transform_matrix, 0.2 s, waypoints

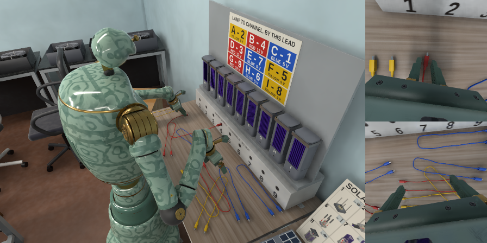R 360 -273 152, 37 1 -93, 0 -100 -1, 110. L 531 285 25, 46 -19 -87, -38 -93 0, 24. Base. Camera -108 -829 981, 38 68 -63, 85 -53 -6
right matrix: 0.927 0.005 0.374 0.360 0.002 -1.000 0.009 -0.273 0.374 -0.007 -0.927 0.152; gripper: 0.110
left matrix: 0.803 -0.377 0.462 0.531 -0.324 -0.926 -0.193 0.285 0.501 0.005 -0.866 0.025; gripper: 0.024
base: 0.000 0.000 0.000

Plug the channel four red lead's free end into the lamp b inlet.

right matrix: 0.927 0.005 0.374 0.360 0.002 -1.000 0.008 -0.273 0.374 -0.007 -0.927 0.152
left matrix: 0.804 -0.372 0.463 0.533 -0.320 -0.928 -0.191 0.284 0.501 0.005 -0.866 0.012
base: 0.000 0.001 0.000
